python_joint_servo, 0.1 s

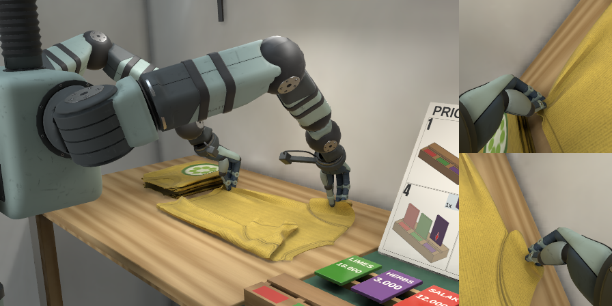R joints 108 21 40 74 16 -4 -52, 656 -134 32, 5 2 -100, 89 45 5, 0, tips 12 34 106, 19 44 106, 3 44 106, -11 38 102. L joints 110 26 46 94 37 21 -25, 600 159 21, 5 0 -100, -100 1 -5, 0, tips 13 -32 105, 18 -42 105, 3 -39 106, -11 -38 102. Torso joints 673. Base. Camera -318 -1037 465, 59 77 -23, 78 -62 -5
right.servo_j([1.878, 0.368, 0.692, 1.291, 0.282, -0.077, -0.910])
right.gripper.move(0.000)
right.move_thumb(0.012, 0.034, 0.106)
right.move_index(0.019, 0.044, 0.106)
right.move_middle(0.003, 0.044, 0.106)
right.move_ring(-0.011, 0.038, 0.102)
left.servo_j([1.918, 0.447, 0.797, 1.639, 0.649, 0.370, -0.439])
left.gripper.move(0.000)
left.move_thumb(0.013, -0.032, 0.105)
left.move_index(0.018, -0.042, 0.105)
left.move_middle(0.003, -0.039, 0.106)
left.move_ring(-0.011, -0.038, 0.102)
torso.move(0.673)
base.move(0.000, 0.000, 0.000)

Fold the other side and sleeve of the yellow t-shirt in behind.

right.servo_j([1.916, 0.388, 0.698, 1.363, 0.310, -0.025, -0.872])
right.move_thumb(0.019, 0.076, 0.080)
right.move_index(0.014, 0.018, 0.092)
right.move_middle(0.004, 0.031, 0.099)
left.servo_j([1.931, 0.455, 0.795, 1.669, 0.650, 0.398, -0.431])
left.move_thumb(0.018, -0.070, 0.081)
left.move_index(0.014, -0.017, 0.092)
left.move_middle(0.005, -0.027, 0.099)
